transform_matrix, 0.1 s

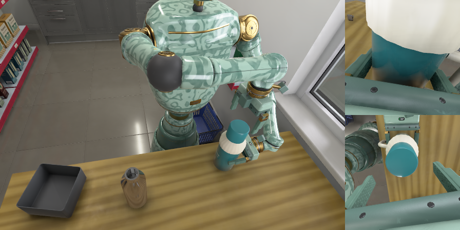R 399 39 315, -1 -1 -100, 100 0 -1, 110. L 397 36 89, -21 -96 -18, -98 21 0, 93. Base. Camera 716 -397 817, -61 30 -73, 39 92 5
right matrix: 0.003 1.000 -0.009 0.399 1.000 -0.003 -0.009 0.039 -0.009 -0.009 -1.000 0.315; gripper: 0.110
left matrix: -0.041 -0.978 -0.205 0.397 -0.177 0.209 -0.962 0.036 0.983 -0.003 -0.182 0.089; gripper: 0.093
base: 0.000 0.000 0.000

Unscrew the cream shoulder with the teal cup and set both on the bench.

right matrix: 0.449 0.894 -0.005 0.400 0.894 -0.449 -0.008 0.038 -0.010 0.000 -1.000 0.312
left matrix: -0.042 -0.978 -0.205 0.397 -0.177 0.209 -0.962 0.036 0.983 -0.004 -0.182 0.088; gripper: 0.083
